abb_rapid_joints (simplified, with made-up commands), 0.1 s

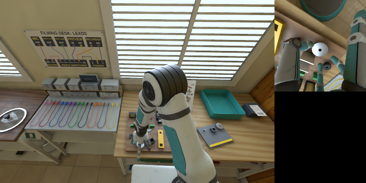R joints -30 38 132 0 10 -36, 370 181 853, 0 0 -100, 40 92 0, 68, tips 0 -42 146, 112 -37 130, 25 34 147, -25 34 147, -113 -37 129. Torso joints 773. Base. Camera 22 191 1722, 70 3 -71, 4 -100 0
MoveAbsJ [-30.1,37.8,131.9,-0.3,10.3,-36.0], v10, fine, tool0;
g_MoveTo 68.0;
Set_thumb [0.0,-42.2,146.3];
Set_index [111.7,-36.6,130.2];
Set_middle [24.8,33.9,146.8];
Set_ring [-24.7,33.8,146.7];
Set_little [-112.5,-36.7,129.5];
Set_torso [773.5];
Set_base [0.0,0.0,0.0];

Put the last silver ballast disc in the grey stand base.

MoveAbsJ [-30.0,41.4,130.8,0.1,7.6,-37.8], v150, fine, tool0;
g_MoveTo 67.6;
Set_thumb [0.0,-41.6,146.2];
Set_index [113.5,-37.2,128.3];
Set_middle [24.5,33.9,146.8];
Set_ring [-24.5,33.7,146.6];
Set_little [-111.7,-36.2,130.2];
Set_base [-0.2,0.1,0.0];
